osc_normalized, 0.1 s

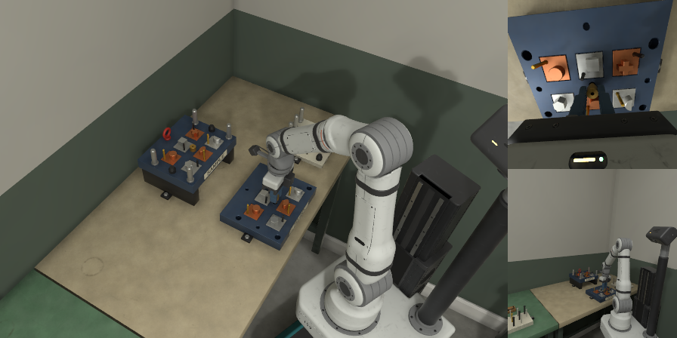R 32 -364 70, 0 0 -100, -92 -38 0, 19. Base. Camera 651 253 1142, -44 -51 -74, -79 61 4

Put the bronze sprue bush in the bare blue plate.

[0.000, 0.002, -0.023, 0.000, 0.000, 0.000, 1.00, 0.000, 0.000, 0.000]
